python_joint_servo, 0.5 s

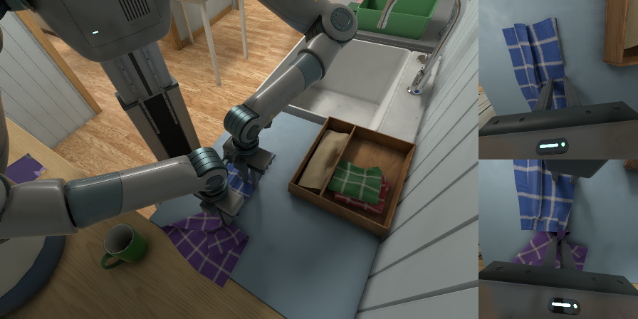R joints 69 17 -106 95 -113 71 -28, 520 -19 20, 0 1 -100, 92 39 0, 9. L joints 57 31 -94 111 55 -81 16, 459 109 13, 0 0 -100, 92 38 0, 25. Torso joints 881. Base. Camera 802 -78 669, -54 25 -81, 55 83 -11
right.servo_j([1.212, 0.291, -1.844, 1.659, -1.967, 1.239, -0.485])
right.gripper.move(0.009)
left.servo_j([0.991, 0.544, -1.640, 1.931, 0.967, -1.416, 0.277])
left.gripper.move(0.025)
torso.move(0.881)
base.move(0.000, 0.000, 0.000)

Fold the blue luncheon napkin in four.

right.servo_j([1.219, 0.312, -1.842, 1.663, -1.959, 1.236, -0.505])
right.gripper.move(0.007)
left.servo_j([0.987, 0.543, -1.643, 1.925, 0.960, -1.411, 0.276])
